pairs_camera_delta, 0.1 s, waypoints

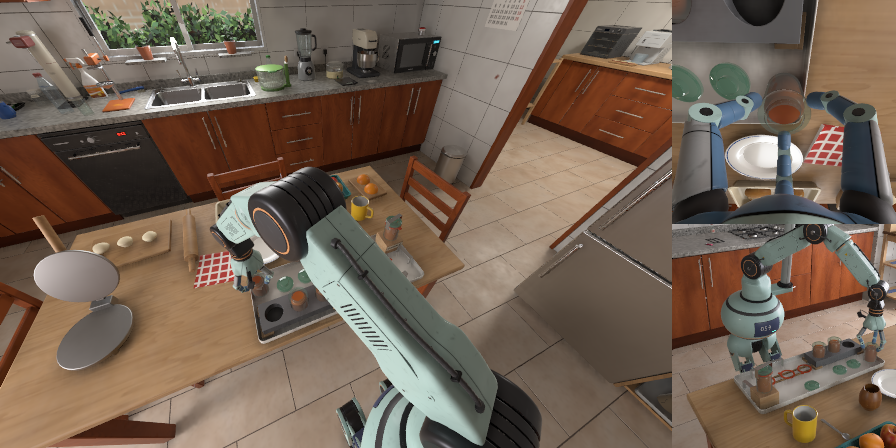R -272 188 760, -1 68 73, -99 -9 7, 58, tips 0 -36 146, 32 19 147, -32 19 146. Base. Camera 763, 0 -69 -72

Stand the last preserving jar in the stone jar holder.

position x=+0 y=-3 z=-3 rotation rx=+0.5 ry=+0.2 rz=-0.1 grip=-16 thumb thumb_x=+0 thumb_y=+16 thumb_z=-5 index index_x=-20 index_y=-12 index_z=-7 middle middle_x=+20 middle_y=-12 middle_z=-7 | base forward=+0 left=+0 turn_left=+0.0
